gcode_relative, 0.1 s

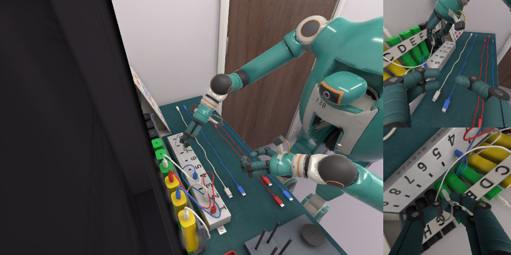R 608 -208 145, 68 8 -73, 44 75 49, 0, tips 0 -5 144, 12 12 146, -12 0 145. L 481 -32 154, 35 -83 -44, -94 -32 -14, 25, tips 0 21 129, 12 -20 131, -12 -21 131. Base. Camera 808 253 633, -34 -68 -65, -88 47 -4

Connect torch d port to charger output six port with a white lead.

T1 G91 G1 X0.0 Y0.0 Z-13.8 A0.0 B0.1 C-0.2 S0.0
T2 G91 G1 X-3.4 Y7.3 Z-0.7 A4.4 B0.2 C-0.3 S24.1
